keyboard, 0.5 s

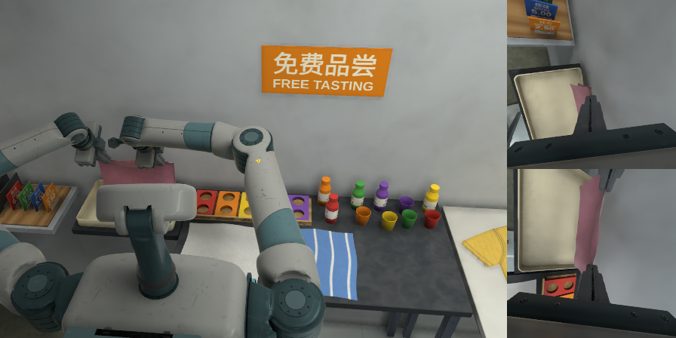R -316 900 1146, 5 84 54, 6 -55 84, 2. L -497 901 1161, 5 84 54, 7 -55 83, 2. Base. Camera 1076, -1 63 77, 100 1 0

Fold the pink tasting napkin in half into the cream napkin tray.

R> a3 w1 i1 L> a3 w2 i1 x1
